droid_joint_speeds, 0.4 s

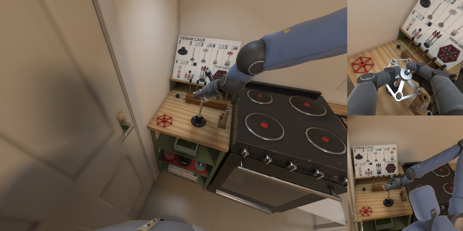R joints 125 35 -125 134 -45 -35 -129, 737 -64 238, 70 26 -67, 53 -82 23, 19, tips 0 -22 176, 15 12 174, -15 26 179. Torso joints 658. Base. Camera 136 6 656, 69 11 -71, 15 -99 0

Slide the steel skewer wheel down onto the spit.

[-0.10, 0.00, 0.00, -0.01, 0.03, -0.08, -0.05, 0.98, 0.000, -0.002, 0.002, 0.000, 0.000, 0.000, 0.000, 0.003, 0.002, -0.001, 0.000, 0.000, 0.000]
